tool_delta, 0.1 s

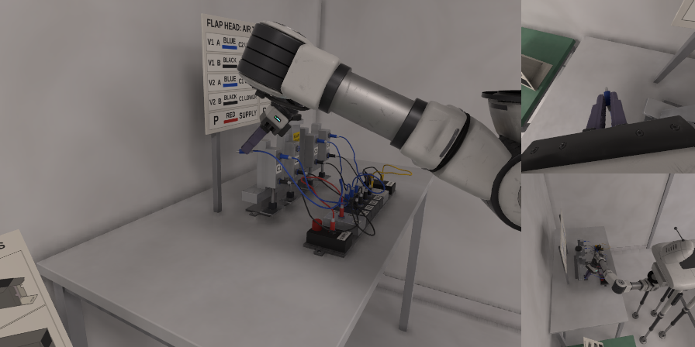R -32 196 887, -66 75 -2, -3 0 100, 10. Base. Camera 1300, 0 28 96, 100 -1 0

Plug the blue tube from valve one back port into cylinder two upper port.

R483530458491500510490 B500500500
